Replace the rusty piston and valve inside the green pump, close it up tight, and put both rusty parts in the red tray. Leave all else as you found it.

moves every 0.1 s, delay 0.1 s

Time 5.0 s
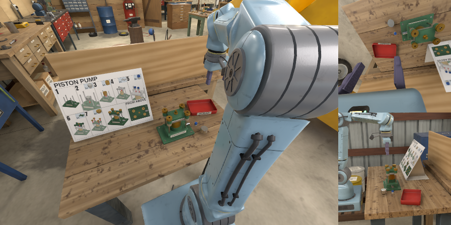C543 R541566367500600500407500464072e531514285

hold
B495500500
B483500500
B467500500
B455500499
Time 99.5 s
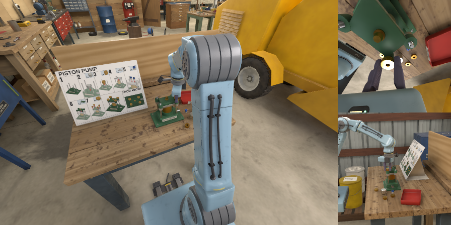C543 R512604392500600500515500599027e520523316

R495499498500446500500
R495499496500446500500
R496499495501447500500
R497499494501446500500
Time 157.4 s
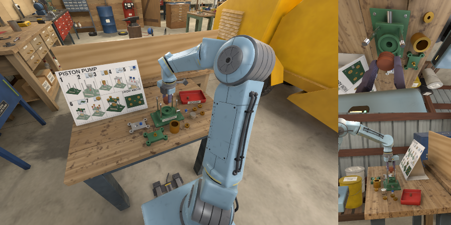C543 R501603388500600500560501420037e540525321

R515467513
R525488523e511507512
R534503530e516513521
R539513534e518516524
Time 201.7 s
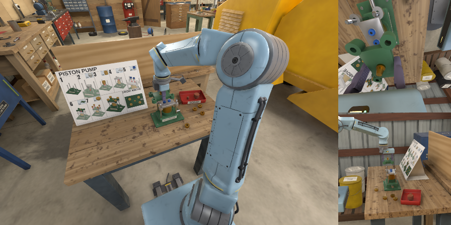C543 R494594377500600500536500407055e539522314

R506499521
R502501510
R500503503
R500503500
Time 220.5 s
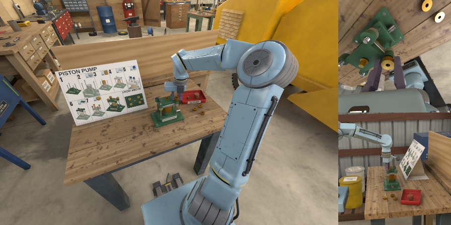C543 R515603389500600500600500496027e556529322

hold
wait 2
R500500498500518500500
R499500495500537500500
R498500495500546500500
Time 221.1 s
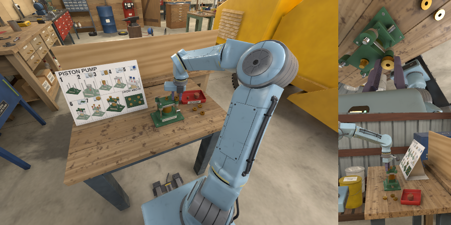C543 R514604388500600500599500486027e554529321

R497500494500550500500e487493492
R496500495500551500500
R495500496500552500500
R494500497501552500500
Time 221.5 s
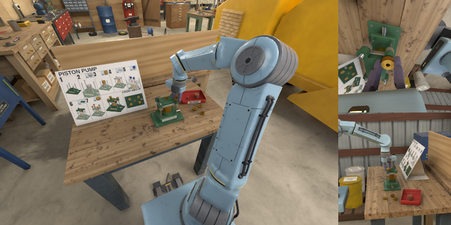C543 R513604386500600500564500423027e548525318

R494500498501552500500
R493500500501551500500
R493500501501551500500
R494500502501552500500
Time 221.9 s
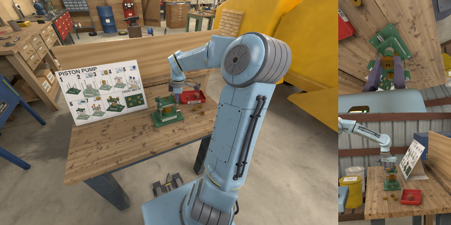C543 R511604385500600500490500400027e541523316

R494500504501552500500
R495500505501551500500e492500502
R496500506501552500500e493500502
R497500506501552500500e492500502
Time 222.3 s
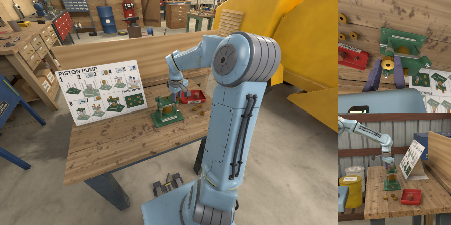C543 R509604387500600499423500437027e537523316

R498500507501553500500
R499500507501552500500
R501500507501552500500
R502500507501554500500
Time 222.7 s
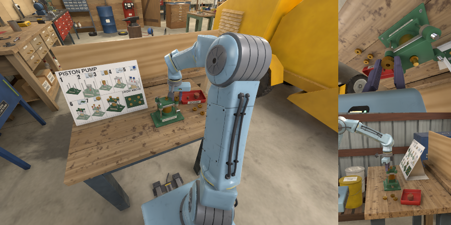C543 R508604389500600500401500510027e533523317

R503500506501555500500
R505500505501554501500
R506500504500554501500
R506500503500554501500
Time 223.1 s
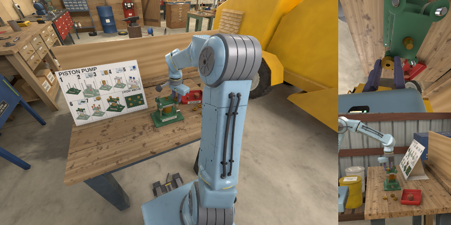C543 R509604391500600500440500580027e529523317

R507500502500555500500e497500499
R507500500500555500500
R507500499501554500500
R506500498500555500500
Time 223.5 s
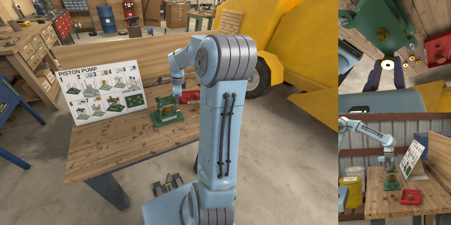C543 R511604392500600500517500598027e527523317

R506500496500554500500
R505500495500554500500
R504500495500552500500
R502500495500548500500
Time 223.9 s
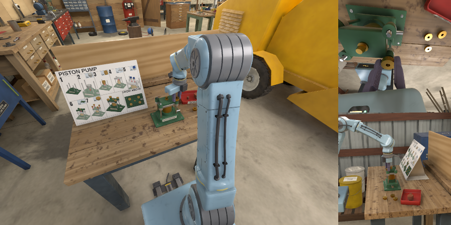C543 R514604391500600500584500554027e524522315

R501500495501543500500
R501500496501527500500
R500500498500510500500
hold
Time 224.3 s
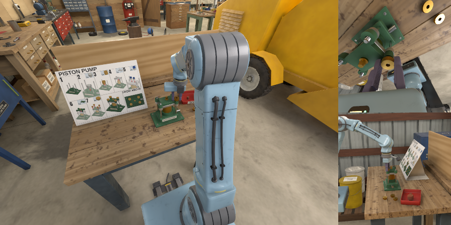C543 R514604389500600500600500497027e521522313

hold
R500500500500500500510
hold
hold
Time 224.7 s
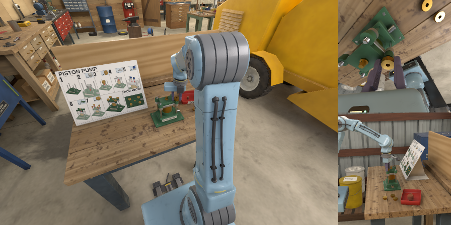C543 R514604389500600500600500496031e521522313

hold
R501500500500494500500
R502500502500483500500
R503500504500471500500
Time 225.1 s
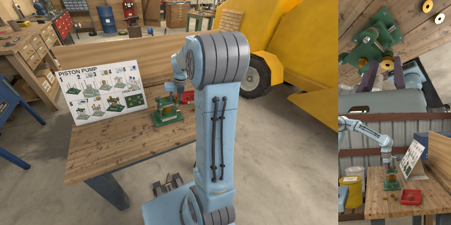C543 R515604389500600500600500503037e521522313

R500500507499458500500e509502507
R497500507500450500500
R496500507500448500500
R494500505500447499500
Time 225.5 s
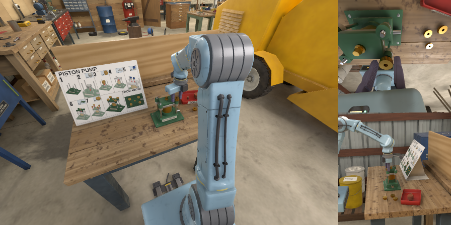C543 R514604392500600500578500563037e524522315

R493501505500446499500
R492500503500445500500
R492500501500445500500
R491500499500444500500e509502503
